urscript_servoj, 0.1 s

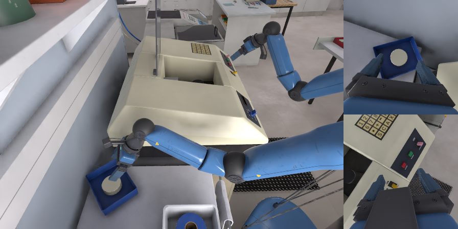R joints 6 37 106 0 -103 0, 690 -280 1169, 64 -6 -77, -10 -99 0, 94. L joints 28 41 71 -16 -78 -155, 668 595 1034, 36 50 -79, 81 -58 0, 90. Torso joints 710. Camera 191 719 1672, 55 -50 -66, -70 -71 -4
servoj([0.1059, 0.6536, 1.8433, 0.0034, -1.7989, -0.0026]) # right
rq_move(0) # right
servoj([0.4847, 0.7183, 1.2395, -0.2853, -1.3586, -2.7049]) # left
rq_move(12) # left
set_torso([0.710])

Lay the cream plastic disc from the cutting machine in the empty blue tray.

halt
